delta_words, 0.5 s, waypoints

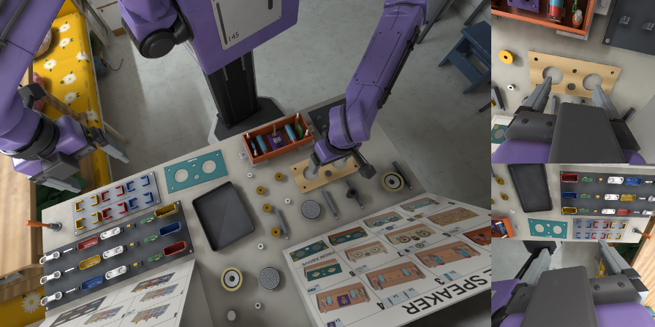R -329 399 155, 0 100 0, -84 0 -54, 94. L 158 637 242, 0 100 0, 93 0 36, 80. Base. Camera 685, -10 93 36, 99 11 0

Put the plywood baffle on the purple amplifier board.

R right 0 L down 34 ccw 1 B500500501
